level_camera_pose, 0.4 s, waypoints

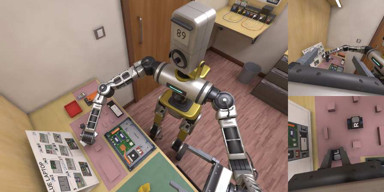R -406 1000 377, -30 91 27, 67 0 74, 25. L 105 490 99, -82 7 57, 58 3 82, 110. Base. Camera 1020, -2 80 60, 100 3 0
R399750344470591527567500574025 L526622275418507557558503582110 B500500500

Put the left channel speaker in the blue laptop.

R399744344470591527567500574019
